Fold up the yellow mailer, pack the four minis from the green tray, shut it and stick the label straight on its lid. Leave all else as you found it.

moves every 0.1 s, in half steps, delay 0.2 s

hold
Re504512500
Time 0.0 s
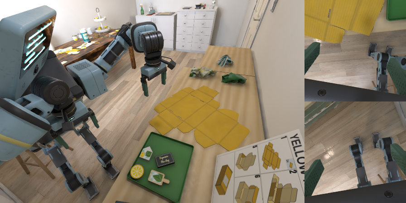C541 R425606328500600500431500428110e384574267 L497598384499600500430499428110e465552453

Re513530505
Re519546508 Le500500502
R500500500e521550512
Re515536510
hold
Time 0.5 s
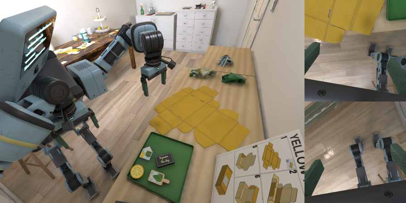C541 R425606328500600500431500428110e387582269 L497598384499600500430499429110e465552454

hold
hold
hold
hold
hold
B500502500
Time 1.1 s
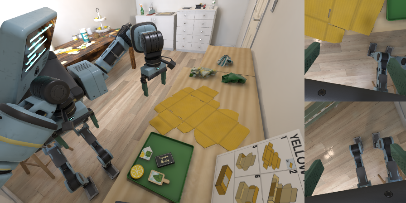C541 R425606328500600500431500428110e388584269 L497598384499600500430499429110e465553453

B499505500
B499508500
B499510501
B499512501
B498514501
B498517501
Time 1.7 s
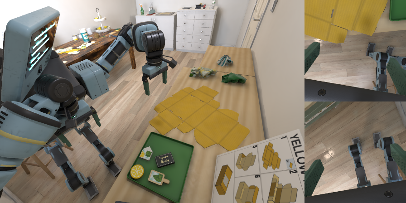C541 R427606331500600500431500428110e391584273 L499598387499600500430499428110e467553457

R500500502 B498519501
B498522501
B497524501
B497525501
B497527501
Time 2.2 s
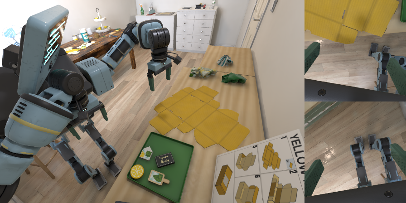C541 R434606339500600500431500427110e398584281 L505598395499600500430499428110e474553466

B497529502
B497531502
B496533502
B496534502
B496535502
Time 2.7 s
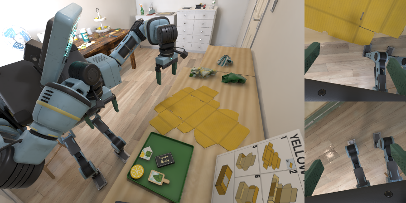C541 R443606352500600500432500427110e408584294 L515598409499600500431499428110e483553479

B496536502
B496538501
B496539502
B495539502
B495540502
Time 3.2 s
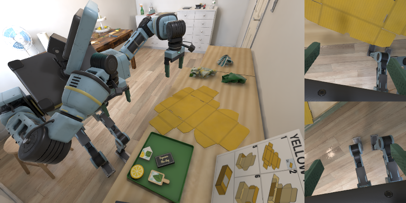C541 R456606368500600500432500427110e421584311 L526598425499600500431499427110e495553496

B495540502
B496540502
B496541502
B496541502
B495541502
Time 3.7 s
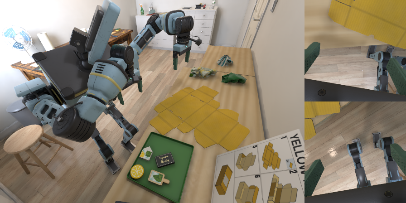C541 R469606386500600500433500426110e435584328 L539598444499600500432499427110e507553514

B495540502
B495540502
B496539502
B496538502
B496537502
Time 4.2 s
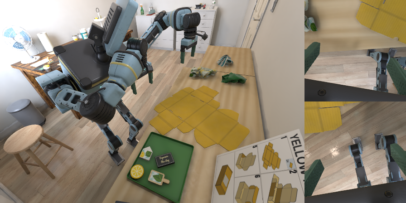C541 R482606404500600500433500426110e449584346 L552598463499600500432499426110e519553533

B496536502
B496535502
B496534502
B496533502
B496531502
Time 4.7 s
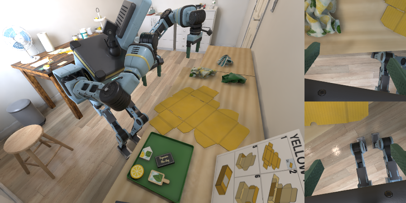C541 R494606421500600500434500425110e461584362 L564598480499600500433499426110e530553549

B497529501
B497527501
B497525501
B497523502
B498522501
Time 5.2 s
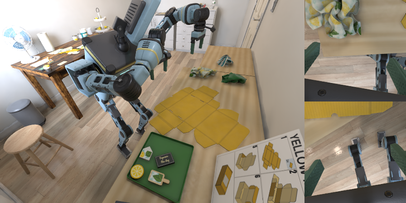C541 R504606434500600500434500425110e470584375 L573598494499600500433499425110e538553563

B498519501
B498517501
B498514501
B499512500
B499510500
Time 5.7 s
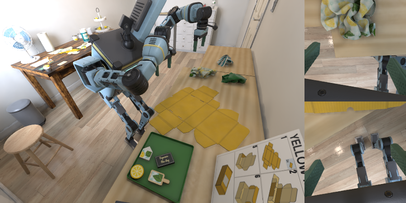C541 R510606443500600500435500424110e476584384 L579598503499600500434499425110e544553571

B499507501
B499504501
hold
hold
hold
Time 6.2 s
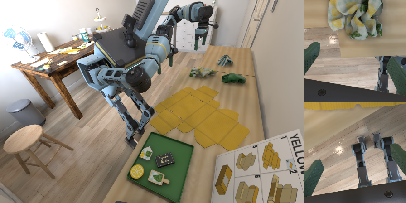C541 R512606447500600500435500424110e478584387 L581598507499600500434499425110e545553574

hold
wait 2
L500500502
L502502504498498502500
L503506508493498505500
L503510512491498507500
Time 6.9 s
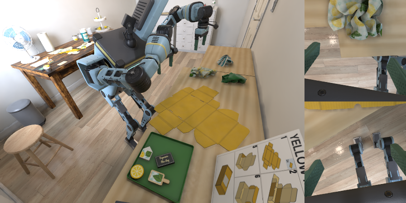C541 R512606447500600500435500424110e478584386 L581598507499600500434499425110e546554575

L502512514489496509500e500526520
L502516516489496513500e500530522
L502518516486496515500e503542525
L502524514482498516500e505552527
L503528512480498518500e507560525
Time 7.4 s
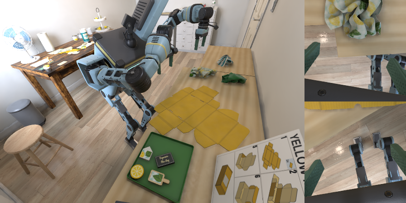C541 R512606447500600500435500424110e478584386 L582601510490599490437486424110e546563580

L499532508480500520500e510566521
L496536502478502522500e512574517
L495538491475504523500e515576510
L492540483473508523500
L489540473473512525500
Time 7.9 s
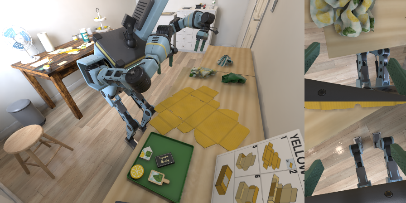C541 R512606447500600500435500424110e478584386 L581610512473592471442460429110e549581586

L484538460473514525500e526586481
L481538450473518525500e527584471
L477532437471522523500e533582455
L474528425471526523500e537580442
L475522417472530519500e538570430
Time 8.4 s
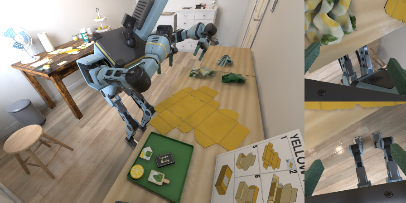C541 R512606447500600500435500424110e478584386 L577620502449573455447431451110e556604579

L476518409472532513500e539560418
L477514401473532505500e536552409
L479512393472534497500e535536401
L484510388471534489500e534520395
L489510382472534481500e530508391
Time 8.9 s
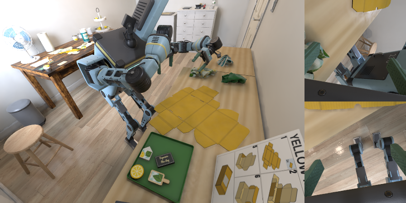C541 R512606447500600500435500424110e478584386 L571625478427554457446417486110e566620556

L491508380471532475500e526494388
L493506381471532467500e520482392
L494504385474532463500e514472393
L496500389476532459500e509460396
L497496397478530457500e504450406
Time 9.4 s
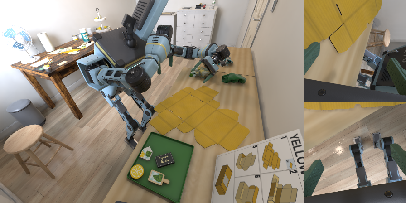C541 R512606447500600500435500424110e478584386 L568627446427560466432432527110e573617526

L498492407483530456500e497448413
L497490415484530458500e491450419
L498488423486528458500e488450428
L501484434488526460500e485452438
L502482444492524465500e484450448
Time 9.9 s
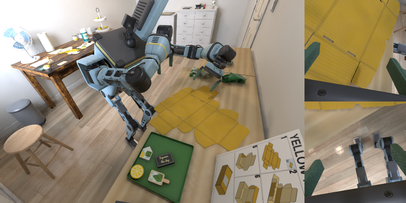C541 R512606447500600500435500424110e478584386 L566625420445579474425467558110e572604502

L501482452494522467500
L502484460495518471500
L501484468497514475500
L501486476498512480500
L502490484498510486500e492480485
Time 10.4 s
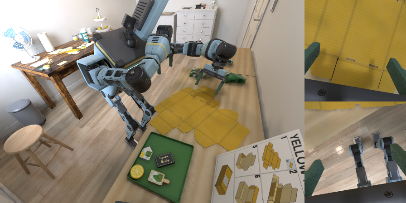C541 R512606447500600500435500424110e478584386 L566621407466591478433493574110e567593490

L501494490499506492500e495484493
hold
hold
hold
hold
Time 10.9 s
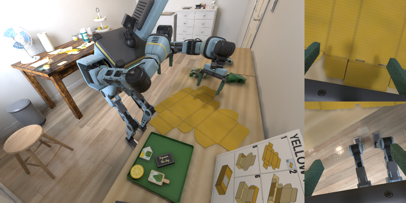C541 R512606447500600500435500424110e478584386 L566619403473594479437500578110e566590487

R500500502
R500500504502502500500
R497502510506502503500e498498498
R496504514508504505500e496496496
R496504516510506505500e496490498
R496502522513506505500e495494493
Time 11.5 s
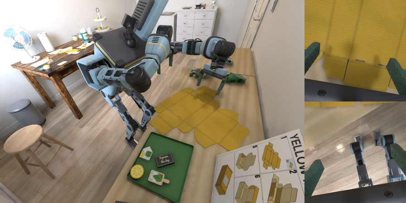C541 R512606449498600503433501426110e478584386 L566619403473594479437500578110e566590487

R493502525515508506500e495494493
R493504529517512508500e495494493 L500502500
R492498533521514510500e493484493
R490500537523516513500e493488491
R492496539525518515500e491486493 Le500500500
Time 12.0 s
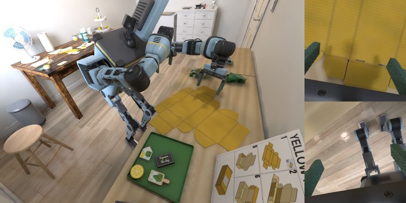C541 R510607456492598518426507433110e477581385 L566618403473594479437500578110e566590487

R493492544528522517500e491484493
R495486546530526517500e489484491
R499480546530530519500e489486491
R503476547532532522500e487480491
R509470545536536524500e483482486
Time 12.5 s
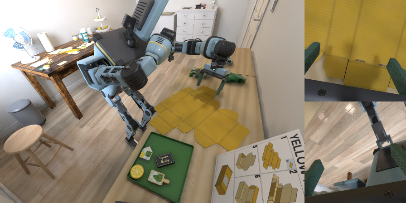C541 R508604468484588545412508452110e474577383 L566618403473594479437500578110e566590487

R518464542535540526500e483484486
R526460539537544528500e485480490
R539452534539548530500e481478488
R547446527541552531500e481480488
R558442520541554531500e481482488
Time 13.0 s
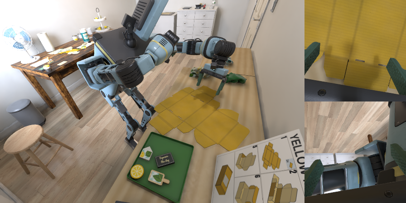C541 R513594479488564576401493490110e470571380 L566619403473594479437500578110e566590487

R565440509543554531500e483486488
R572440500545554529500e481484488
R576442490545554527500e483488488
R577444480546554525500e483494486
R576450470544554525500e485498486
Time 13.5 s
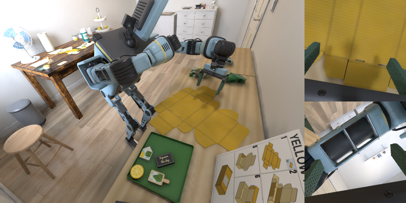C541 R531578481518530594413460529110e465566378 L566619403473594479437500578110e566590487

R573458462542552523500e487498489
R565468457538550518500e489502489
R557482454534550518500
R552496449530548519500
R542512448524546521500e495512489
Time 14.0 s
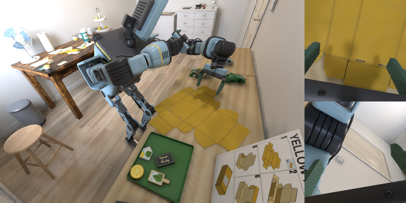C541 R550568472558505582443431544110e462567374 L566619403473594479437500578110e566590487

R532526447519546524500e493514487
R522540446515546530500e497518490
R514554447512544534500e497518490
R506566448514542540500e499512494
R498574447515542546500e497512492
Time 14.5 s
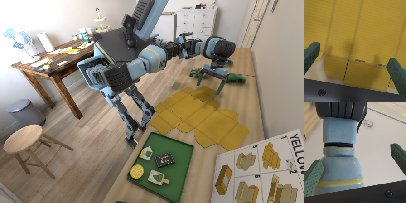C541 R558577458585512552483413547110e461571371 L566619403473594479437500578110e566590487

R488582446516542552500e499512494
R476586447520542556500e502506500
R467584452524544559500
R458578457528546559500
R452572465528548557500
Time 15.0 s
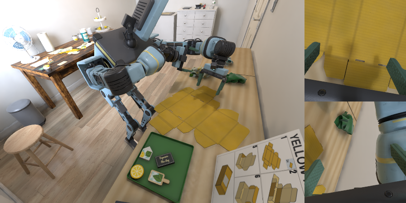C541 R554598444584548523542413526110e461573370 L566618403473594479437500578110e566590487

R447562468526548555500
R445554474524548553500
R444544480525550549500
R443536486521548545500
R443528490518546542500
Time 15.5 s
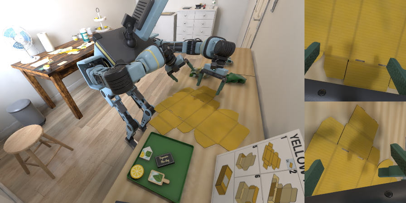C541 R539615436557582507581445479110e461573371 L566619403473594479437500578110e566590487

R443522492514542540500
R444516494510540537500e503486508
R450510495508536533500
R454506497507532529500
R456504497505528527500
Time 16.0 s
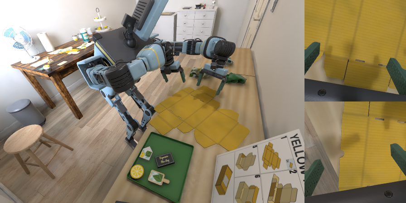C541 R525620433526596501579479442110e462571372 L566619403473594479437500578110e566590487

R460500498503526525500
R466498498502522520500
R472498501500516518500
R478498500500512514500
R484498500499510510500
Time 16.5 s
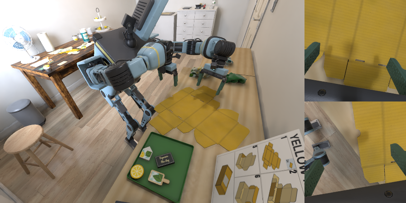C541 R514620433506600500567496426110e463570373 L566619403473594479437500578110e566590487

R490498501499508506500
R494500501
R498500500500500502500
hold
hold
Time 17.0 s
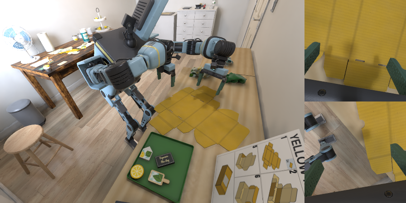C541 R512620433500600500563500422110e463569374 L566619403473594479437500578110e566590487

R500528500500500500460 L500528500500500500482
R500558500500500500460 L500558500
R500582498500500500460 L502582498
R500588498500500500460 L502588498498500498500
R498576500500500500460 L500576500
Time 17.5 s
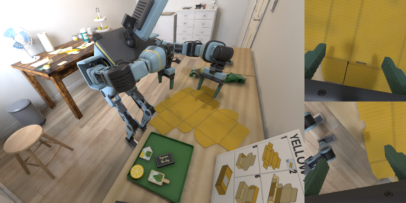C541 R512630433500600500563500422077e464575373 L566629403473594479437500578092e567596488

R500554502500500500460 L500554500
R500528502500500498460 L500528500
R498508500500500498466
R498500498500500500500
hold
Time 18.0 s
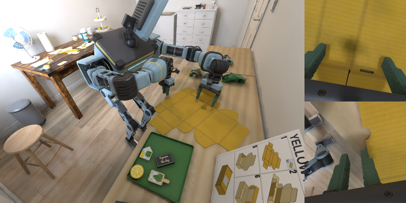C541 R512643433500600500563500422005e465582372 L566641403474594478437501578092e567603490

L500502500
L500516500e502502502
L500532500e502508504
L502532500
L502524500
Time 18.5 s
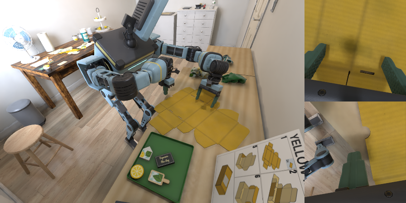C541 R512643433500600500563500422000e465582371 L566645403474594478437501578092e567604491

L500520500
L500520500
L500520500
hold
hold
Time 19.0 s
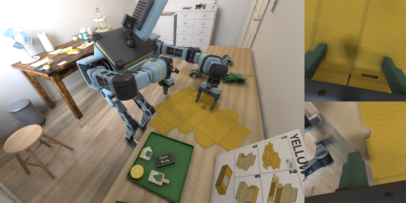C541 R511642433500600500563500422000e465582372 L567648403473594478437500578092e567605490

R515500510 L511520509
R526500519e522494522 L524520519
R530500523 L535520528
R528500521 L535522528
R519502512 L524522519
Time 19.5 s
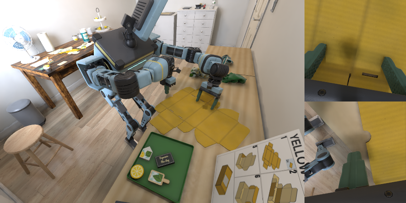C541 R515642436500600500563500422000e469582375 L569648405472594478437500578092e568606492

hold
hold
hold
hold
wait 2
R504502498
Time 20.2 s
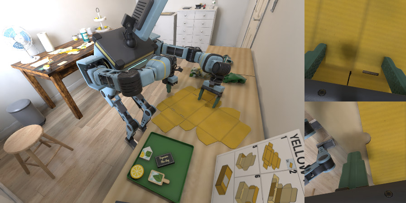C541 R517642437500600500563500422000e471582377 L571648407472593477437500578092e569606494

hold
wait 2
R494514497 L504520502
R487528495 L502520502
R489528495 L500520500
R494522495
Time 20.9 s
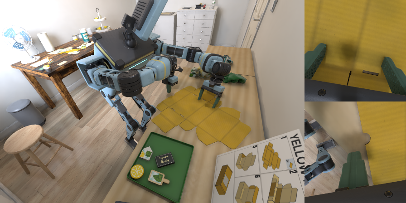C541 R517644437500600500563500422000e470584376 L571648407473594478437500578092e569606494

R498520498
R502518498
R502514500
hold
hold
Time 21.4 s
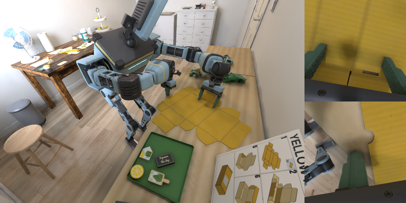C541 R515648436500600500563500422000e470585375 L571648407473594478437500578092e568606494

R507510493 L500524500
R512508485 L500528500
R517504478 L500532500
R519500478 L500534500
R514500485
hold
